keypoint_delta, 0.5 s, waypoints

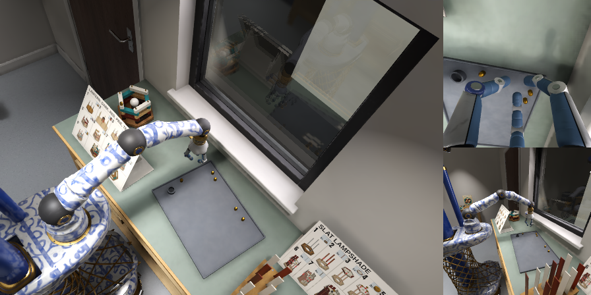R 76 1319 788, -1 100 1, 97 1 26, 28, tips 0 -22 147, 19 11 146, -19 11 147. Base. Camera 1423, 13 83 54, 99 -15 0

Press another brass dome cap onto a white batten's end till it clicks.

R599546434507500502498500500t500500500i500500501m500500500
